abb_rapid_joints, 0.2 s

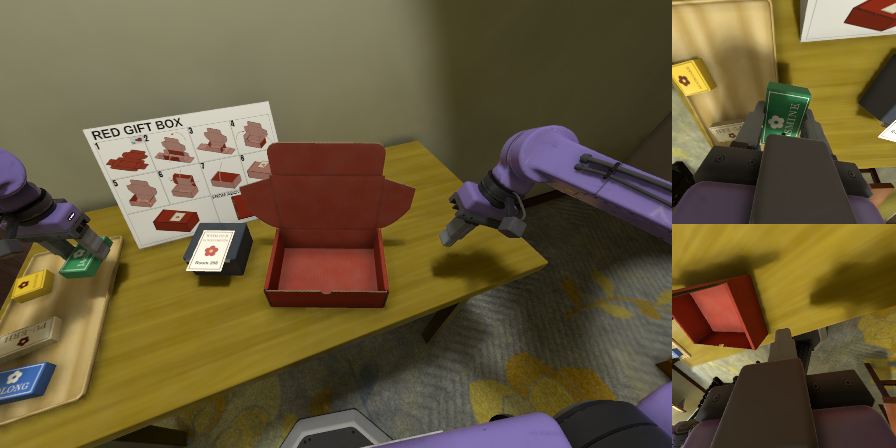R joints 155 79 33 119 -34 -94 71, 423 -292 146, 5 34 -94, -16 -93 -34, 0. L joints 140 58 29 85 -36 -92 34, 529 452 115, 2 -1 -100, -6 -100 1, 51. Torso joints 634. Base. Camera 128 -13 568, 66 -11 -75, -16 -99 0
T_ROB_R: MoveAbsJ [155.1,79.5,33.5,119.0,-34.4,-94.4,71.3], vmax, fine, tool0;
T_ROB_R: g_MoveTo 0.0;
T_ROB_L: MoveAbsJ [140.4,58.0,28.5,84.5,-36.3,-91.9,33.8], vmax, fine, tool0;
T_ROB_L: g_MoveTo 51.4;
Set_torso [634.0];
Set_base [0.0,0.0,0.0];

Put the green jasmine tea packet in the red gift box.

T_ROB_R: MoveAbsJ [154.9,79.6,33.4,119.1,-34.6,-94.2,71.2], vmax, fine, tool0;
T_ROB_R: g_MoveTo 0.3;
T_ROB_L: MoveAbsJ [141.6,56.7,31.6,95.5,-37.9,-90.9,31.4], vmax, fine, tool0;
T_ROB_L: g_MoveTo 48.9;
Set_torso [635.3];
